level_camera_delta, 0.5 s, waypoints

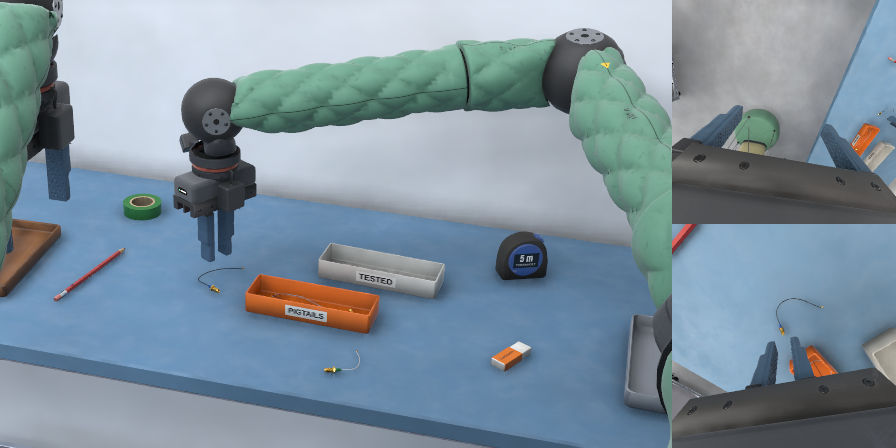R -139 750 1405, 1 100 0, 71 0 70, 20. L -279 494 987, 0 100 0, 24 0 97, 110. Camera 819, 2 45 89, 100 -4 0

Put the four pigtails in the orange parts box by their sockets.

R494504502501490501500 L501500500500500500500
